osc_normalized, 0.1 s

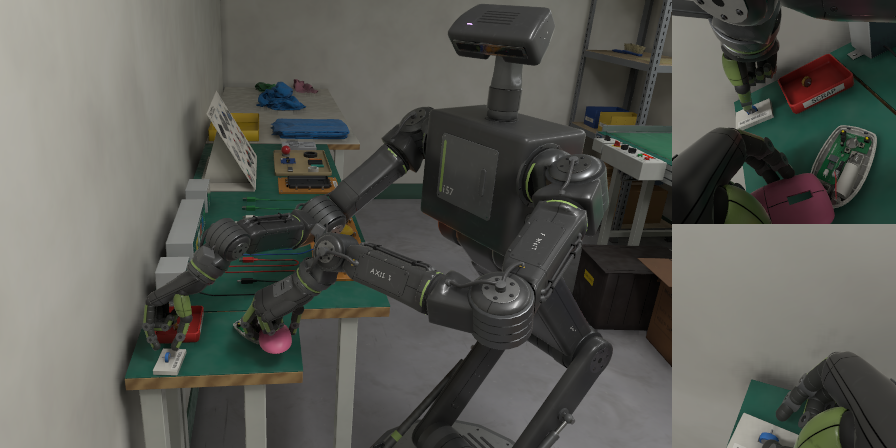R 704 -90 40, 19 32 -93, 86 -51 0, 9, tips 15 30 124, 15 64 125, 6 44 74, -10 40 66, -22 39 60. L 513 -27 51, -8 -22 -97, -93 37 0, 50, tips 15 -14 124, 24 -78 125, 5 -81 125, -10 -43 56, -22 -42 51. Camera 913 862 668, -47 -80 -38, -87 50 3

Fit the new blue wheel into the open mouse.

[-0.004, 0.010, -0.020, 0.001, 0.001, 0.014, 0.82, 0.000, 0.007, 0.000, 0.000, 0.000, 0.000, 0.000, 0.000, 0.000, 0.000, 0.000, 0.000, 0.000, 0.000, 0.000, 0.000, 0.000, 0.000, 0.000, 0.000, 0.000, 0.27, 0.000, 0.000, 0.000, 0.000, 0.000, 0.000, 0.000, 0.000, 0.000, 0.000, 0.000, 0.000, 0.000, 0.000, 0.000]
